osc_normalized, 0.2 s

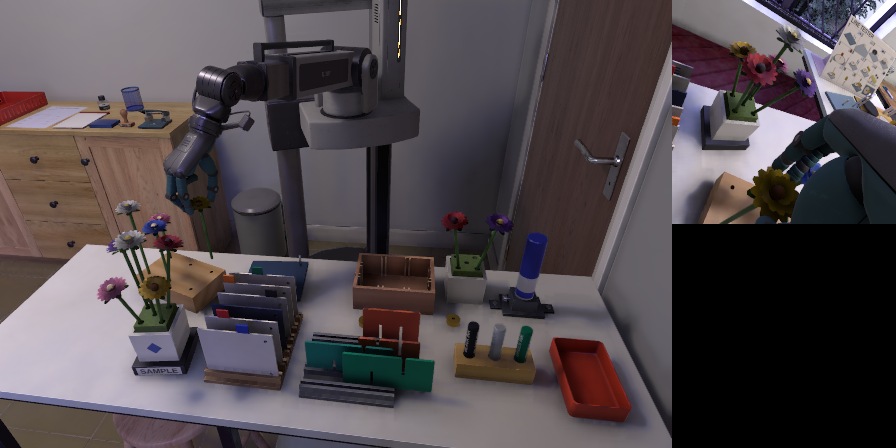R 549 -423 224, 1 1 -100, 61 -79 0, 39, tips 15 20 121, 24 74 123, 6 73 123, -8 30 75, -17 31 67. Base. Camera 1370 -302 653, -83 16 -53, 21 98 -4

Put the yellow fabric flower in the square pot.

[0.081, 0.172, 0.181, 0.019, -0.036, -0.061, 0.54, -0.003, 0.011, -0.003, -0.001, -0.018, -0.005, 0.000, -0.015, -0.005, 0.001, -0.006, -0.020, 0.001, -0.005, -0.022, 0.000, 0.000, 0.000]
